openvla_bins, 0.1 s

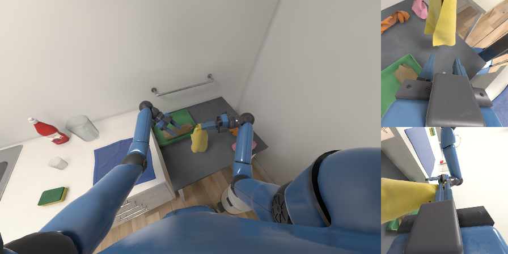R 67 -1 663, -99 16 5, -13 -60 -79, 3. L -83 26 779, 73 60 34, -40 77 -50, 46. Base. Head -10 52. Camera 1635, 0 -61 -79

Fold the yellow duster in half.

128 128 128 128 128 128 11 134 127 130 132 129 137 126 128 128 128 128 128
